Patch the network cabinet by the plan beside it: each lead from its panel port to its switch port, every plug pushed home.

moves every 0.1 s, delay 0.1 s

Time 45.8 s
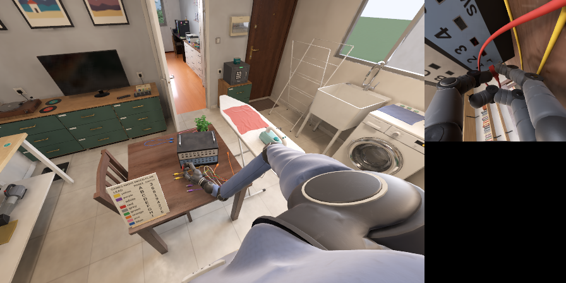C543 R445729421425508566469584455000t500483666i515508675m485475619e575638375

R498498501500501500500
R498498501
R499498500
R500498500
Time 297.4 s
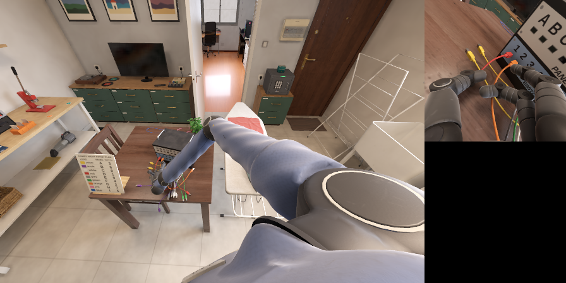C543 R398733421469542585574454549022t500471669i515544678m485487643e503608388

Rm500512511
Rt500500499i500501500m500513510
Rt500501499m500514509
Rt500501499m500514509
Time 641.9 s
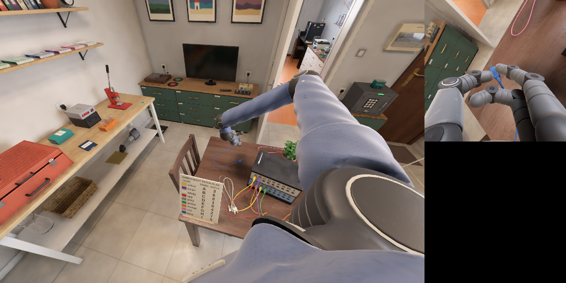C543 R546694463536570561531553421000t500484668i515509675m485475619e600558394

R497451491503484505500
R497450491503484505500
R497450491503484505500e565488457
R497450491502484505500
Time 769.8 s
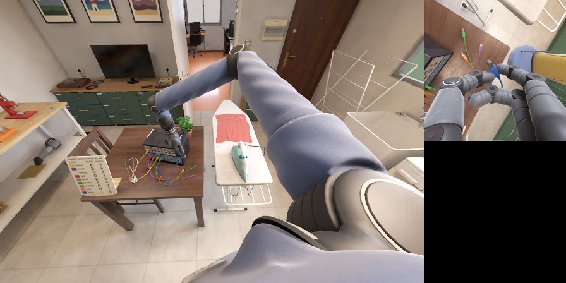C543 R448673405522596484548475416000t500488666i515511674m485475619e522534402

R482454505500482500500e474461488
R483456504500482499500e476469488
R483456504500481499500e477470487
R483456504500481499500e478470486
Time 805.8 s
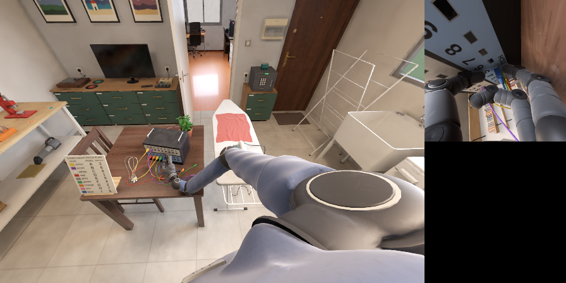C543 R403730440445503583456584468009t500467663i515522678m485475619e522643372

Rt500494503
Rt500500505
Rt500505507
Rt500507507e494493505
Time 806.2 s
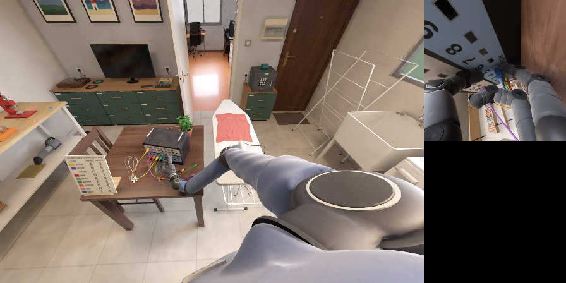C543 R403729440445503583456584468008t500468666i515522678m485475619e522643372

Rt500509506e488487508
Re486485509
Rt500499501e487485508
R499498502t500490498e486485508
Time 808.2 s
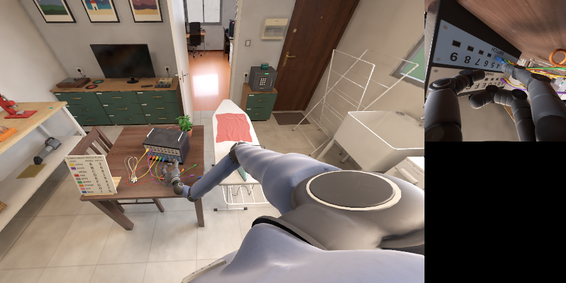C543 R413723424448513585418519447008t500467670i515522678m485475619e538641376

R504488472476507533500e521512491
R504487473477508533500e520512490
R504488472477508532500e517514489
R504488473477509532500e517514488
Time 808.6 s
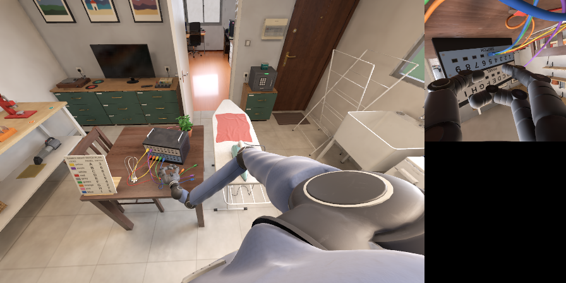C543 R415719412450520585417461460009t500467670i515522678m485475619e546646372

R503487474478510532500e515514486
R500492476478511532500e510516485
R496498482478511533500e506517484
R491504495479512533500e503516484
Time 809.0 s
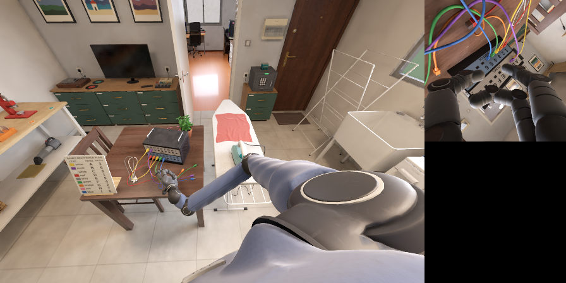C543 R415716403453526584443418493009t500467670i515522678m485475619e551652366

R488510508479513532500e501514485
R487514515479513532500e501514485
R487515518479513532500e501515484
R487515518479514532500e500516482
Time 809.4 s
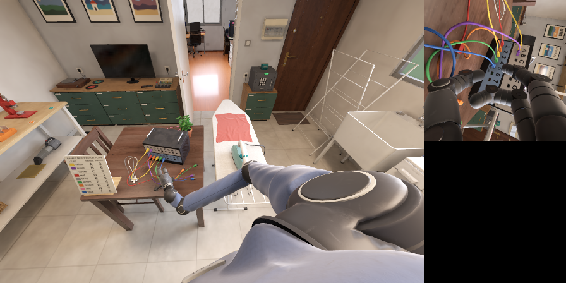C543 R410722409456531584488405529009t500467670i515522678m485475619e550659359

R487515518479515532500e498517480
R488514518479515531500e496518478
R487515517479515532500e494519475
R487515517480516532500e490520473
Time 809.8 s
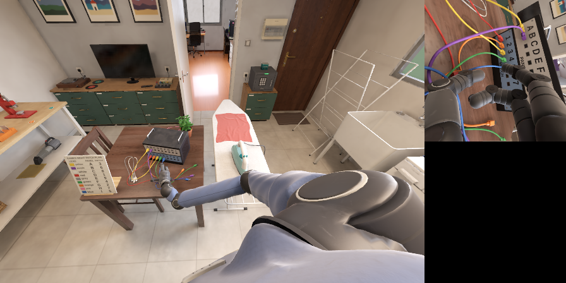C543 R404729417460538583539425553009t500467670i515522678m485475619e547667349

R488515517481517531500e486520472
R491510513486513522500
R495504505493506511500
hold
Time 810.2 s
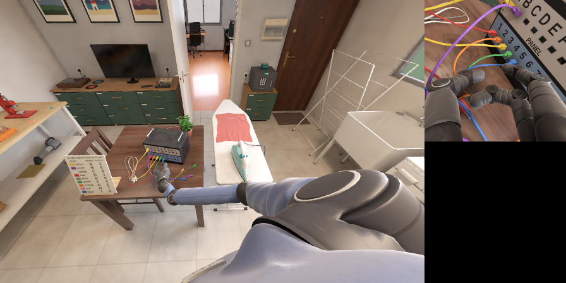C543 R401734423462542582569454556009t500467670i515522678m485475619e543673341

hold
hold
hold
hold
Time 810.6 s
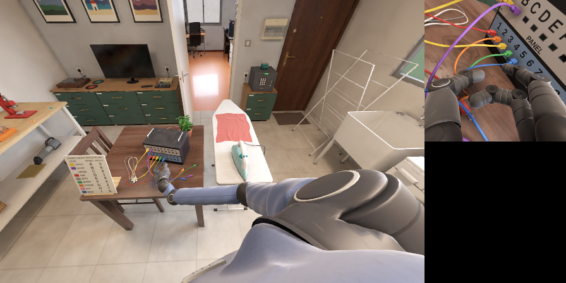C543 R401734423462542582569455556009t500467670i515522678m485475619e543673340

Rt500495501i500502500m500500504
Rt500504500i500513501m500505512
Ri500513501m500507513
Rt500505499i500513500m500508512
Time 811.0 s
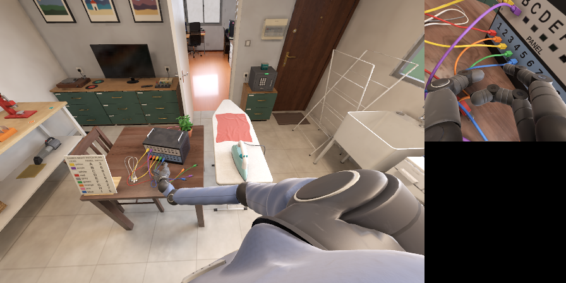C543 R401734423462542582569454556013t500469670i515531678m485478628e543673340

Ri500513499m500509512
Ri500512500m500509512
Ri500509500m500510512
Rm500511511
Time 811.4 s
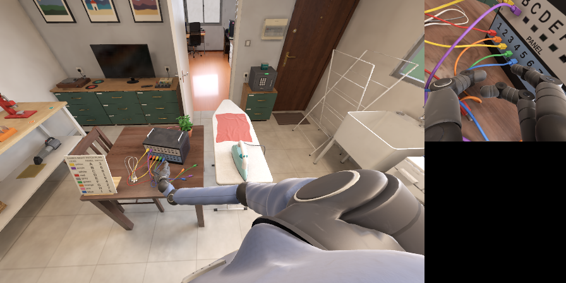C543 R401734423462542582569454556023t500471669i515545678m485488643e543673341

Rm500512511
Rt500501499m500513510
Rm500513510
Rt500501499m500514509
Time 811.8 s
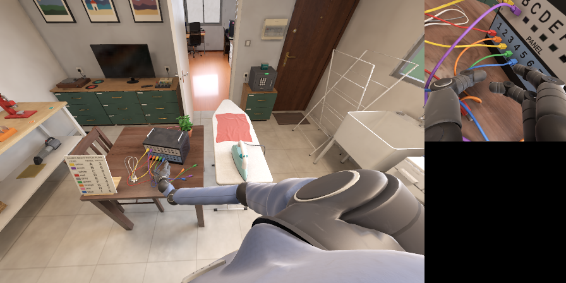C543 R401734423462542582569454556031t500471668i515546678m485503656e543673340

Rt500501499m500515508
Rt500490501m500493502
Rt500501499m500508506
Rt500502500m500516507
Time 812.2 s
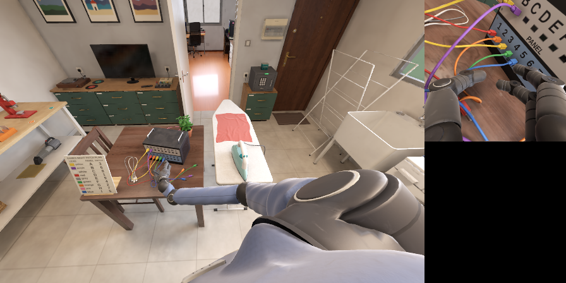C543 R401734423462542582569454556038t500467669i515546678m485509663e543673340

Rt500502502m500516507
Rt500492508m500517506
Rt500492506m500514504
Rt500492505m500513504
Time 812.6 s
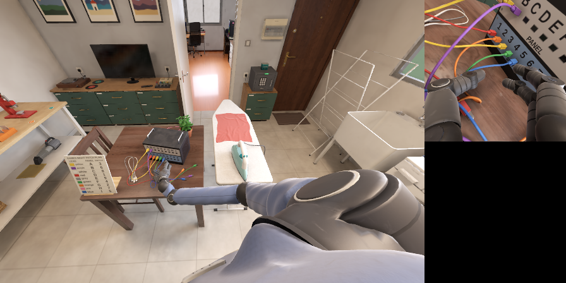C543 R401734423462542582569454556052t500464675i515546678m485531672e543673340

Rm500510503
Rm500507503
Rm500506503
Rm500505503
Rm500505502
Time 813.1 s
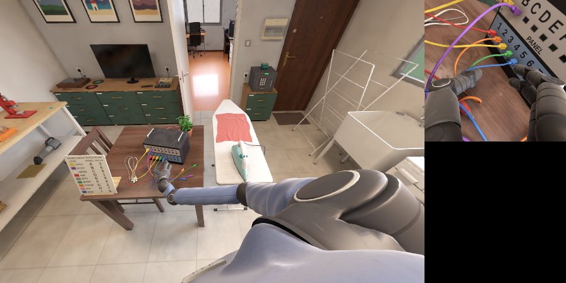C543 R401734423462542582569454556063t500460676i515546678m485545677e543673340

hold
Rt500511500
Rt500515501
Rt500515501
Rt500514500
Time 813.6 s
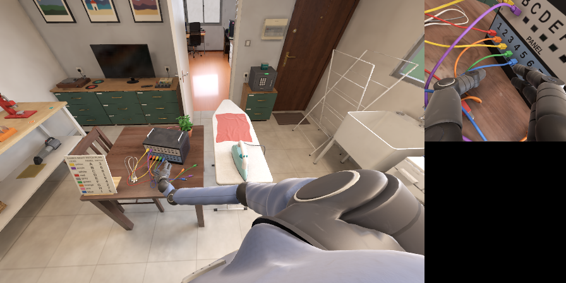C543 R401734423462542582569454556051t500473677i515546678m485547678e543673340

hold
hold
hold
hold
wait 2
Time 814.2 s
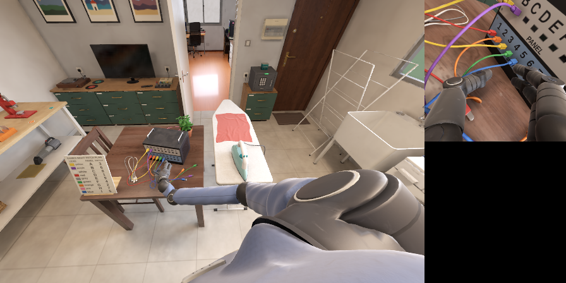C543 R401734423462542582569454556041t500482677i515546678m485547678e543673340

R495498503
R490497506501501500500
R487496507
R487498506
R489500504
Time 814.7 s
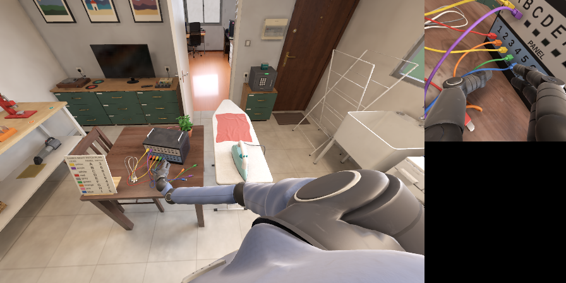C543 R397733426462541583570454555041t500482677i515546678m485547678e537673340

R490504501e487499501
R491505500e487499500
R491505501e487499499
R494503501t500499500
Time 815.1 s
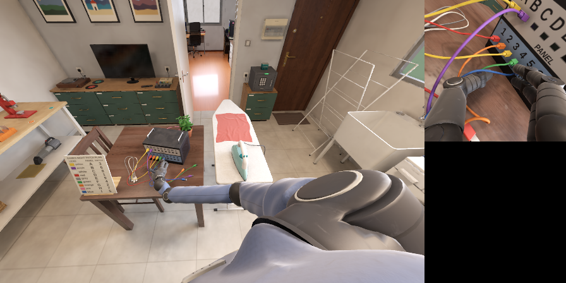C543 R392735427462541583570454555041t500483677i515546678m485547678e532673340

R498501503
R501499504
R502498504
R502498503
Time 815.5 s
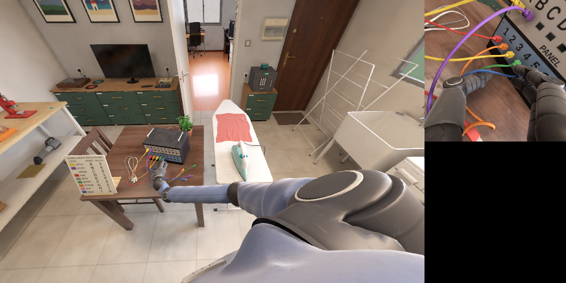C543 R392736429462541583570454555041t500482677i515546678m485547678e532672341

hold
R500498502i500503500
R501498502i500504500m500501501
Ri500506500
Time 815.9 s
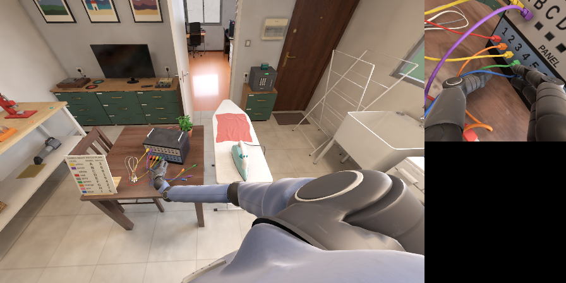C543 R392736429462541583570454555040t500482677i515545678m485546678e532672341

R502497502i500508501m500503502
R502496502i500510501m500504501
R503497502i500511502m500505501
R502498503
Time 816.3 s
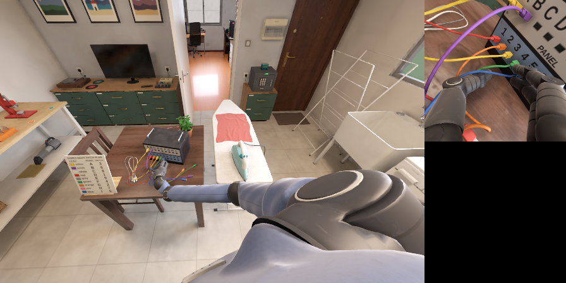C543 R392735429462541583570454555040t500482677i515545678m485545679e533672341

R502498505
R502499506i500502500m500501498
R502499507i500504499m500502497
R502500507i500506499m500504497
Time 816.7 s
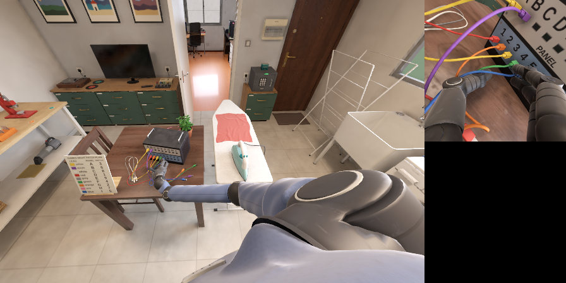C543 R393735430463541583570453554039t500482677i515543678m485544678e533672341

R502500506i500512500m500507498
R502500506i500516501m500510501
R503499506m500508502
R502498507
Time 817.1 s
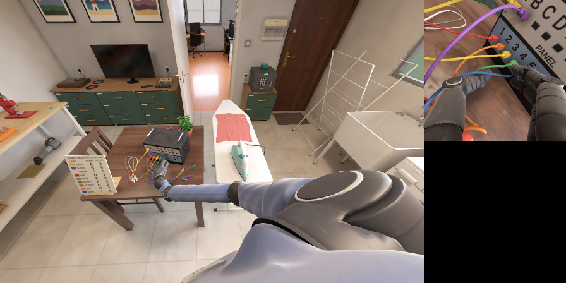C543 R393735431463541583570453554040t500482677i515541676m485549676e533672341

R502497507i500507502m500495502
R501497507499500501500
R500498506i500509502m500491501
R498500505i500514502m500491500
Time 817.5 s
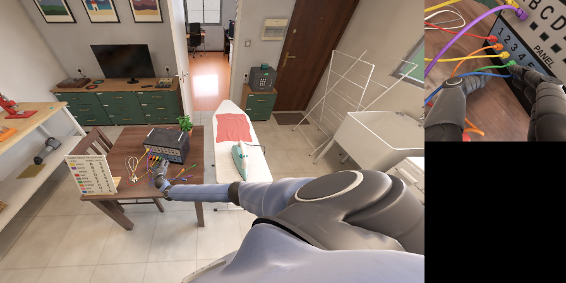C543 R393735432463540584570454554038t500482677i515537675m485548678e533672341

R498502505i500518502m500490500
Ri500519501m500490499
R500502505m500489498
R501501505i500519501e502497506
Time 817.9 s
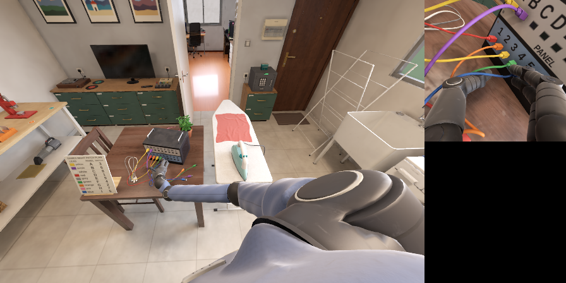C543 R393735432463540584571454553038t500482677i515538675m485547679e532673341

hold
R501499504
R500499504
hold
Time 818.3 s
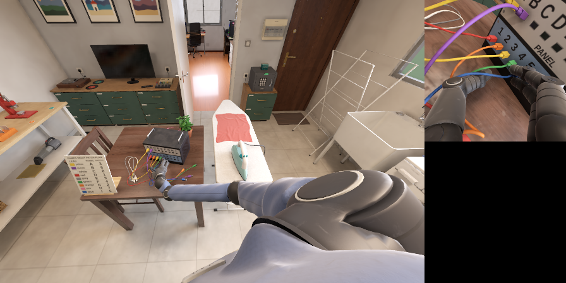C543 R393735432463540584570453554037t500482677i515538674m485546678e532672342

hold
R498500496
R498499489
R504493487
R513487488i500497503m500508501
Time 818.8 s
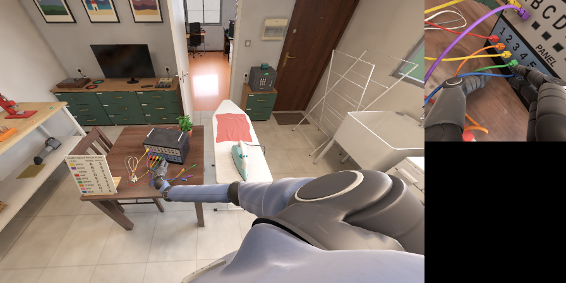C543 R393735429463541583570454554039t500482677i515551676m485538677e534673341

R518490485500500500500i500493503e521501501
R517497484i500492502e517501500
R510501488i500497500
R504501495
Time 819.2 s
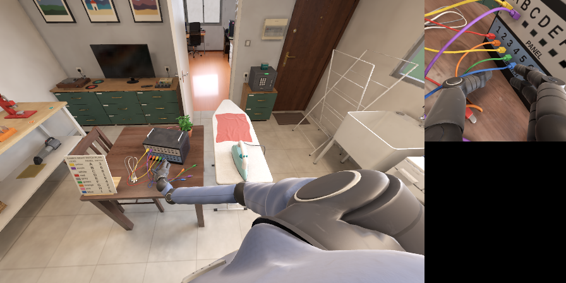C543 R400733423462541583570454555042t500482677i515547679m485546678e541673341

hold
R500499499
hold
hold
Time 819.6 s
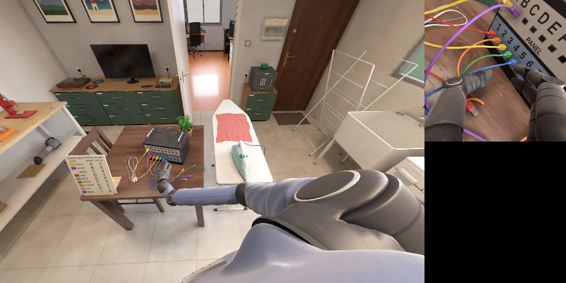C543 R400733422462541583570454554041t500482677i515546678m485546678e542673340

R495498502
R490498506
R487497508
R488498507
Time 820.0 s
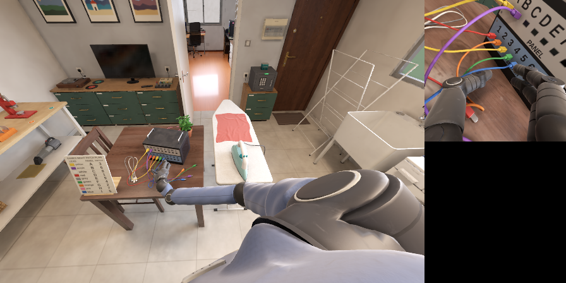C543 R397733425463541583570454554041t500482677i515546678m485546678e538673340

R489501504
R490504501
R490505500
R490505501
